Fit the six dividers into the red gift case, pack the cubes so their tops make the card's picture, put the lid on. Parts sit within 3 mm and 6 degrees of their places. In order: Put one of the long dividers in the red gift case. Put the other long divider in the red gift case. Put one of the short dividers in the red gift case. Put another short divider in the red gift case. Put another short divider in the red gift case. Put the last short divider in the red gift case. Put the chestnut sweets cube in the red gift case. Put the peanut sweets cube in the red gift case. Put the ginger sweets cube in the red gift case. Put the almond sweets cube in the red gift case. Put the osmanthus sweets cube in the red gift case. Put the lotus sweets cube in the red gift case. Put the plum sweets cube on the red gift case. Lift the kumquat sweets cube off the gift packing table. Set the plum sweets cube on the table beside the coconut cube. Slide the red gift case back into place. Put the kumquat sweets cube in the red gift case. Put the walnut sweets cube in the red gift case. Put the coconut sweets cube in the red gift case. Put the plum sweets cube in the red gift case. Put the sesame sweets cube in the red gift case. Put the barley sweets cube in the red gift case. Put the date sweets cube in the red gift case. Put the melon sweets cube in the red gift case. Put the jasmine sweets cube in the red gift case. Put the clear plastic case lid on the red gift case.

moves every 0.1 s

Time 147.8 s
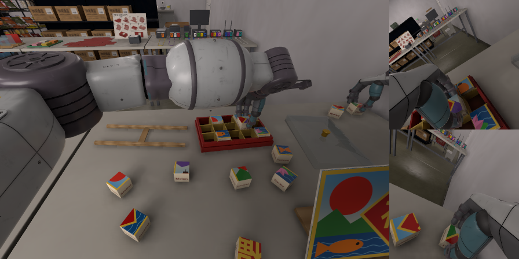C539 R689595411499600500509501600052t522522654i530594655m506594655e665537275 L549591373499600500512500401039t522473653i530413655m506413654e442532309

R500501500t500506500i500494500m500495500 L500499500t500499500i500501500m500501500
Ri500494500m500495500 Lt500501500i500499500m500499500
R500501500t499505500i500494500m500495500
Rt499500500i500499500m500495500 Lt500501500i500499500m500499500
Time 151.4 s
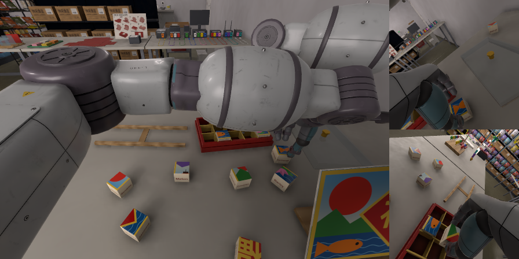C539 R525580369510599512401511490039t521527653i529587655m506587655e640519307 L573591339499600499490499400051t521478653i530406655m506406655e454530310

R482518496500494500500
R497515500
R501506500
L500500500
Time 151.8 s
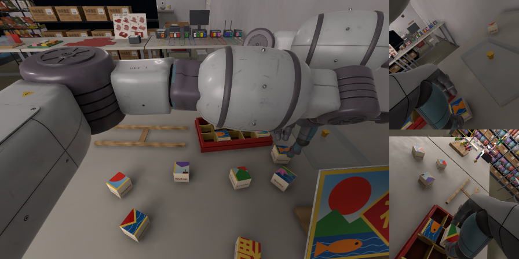C539 R523584369510599513401511487039t521527653i529587655m506587654e637519311 L572591339499600500490499400051t521478653i530406655m506406655e454530310

R500501500
hold
hold
R501501500499500500500
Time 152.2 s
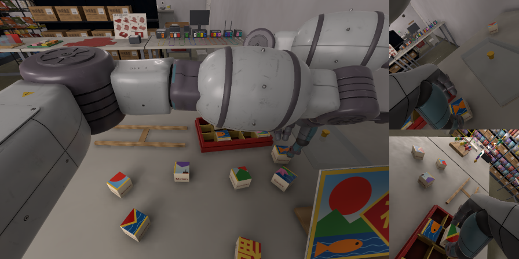C539 R523584369509599513401511487039t521527653i529587655m506587654e637519310 L572591339499600500490499400051t521478653i530406655m506406655e454530310

R501502499497499500500e499505502 L501502500
R502503498496499500500 L501504501
R502504499497499500500 L501505501
R502504500 L500504501501501500500
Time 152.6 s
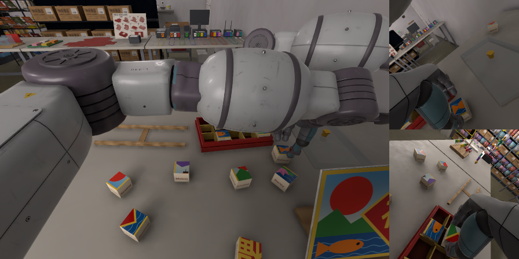C539 R523585368509599509402510485039t521527653i529587655m506587654e637520311 L573592340499600500490499400051t521478653i530406655m506406655e454530310

R500504498 L500505499
R498503497 L499506500500500500500
R498503498499500500500 L500506500
R500505500498500501500 L500505501
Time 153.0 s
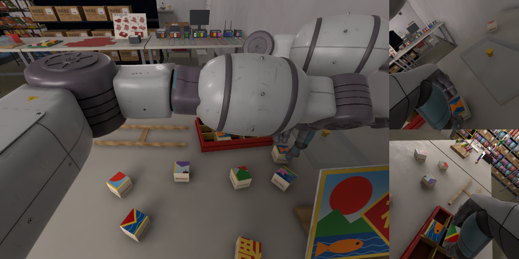C539 R523586367509599508402510485040t522527653i529586655m506587654e637521311 L573594340499600500490500401051t521478653i530406655m506406655e454532310

R502506502496500502500 L500505500
R503506504494500504500 L500505500
R503506505493501505500 L500505500
R503507506493501505500 L500505501e500508500
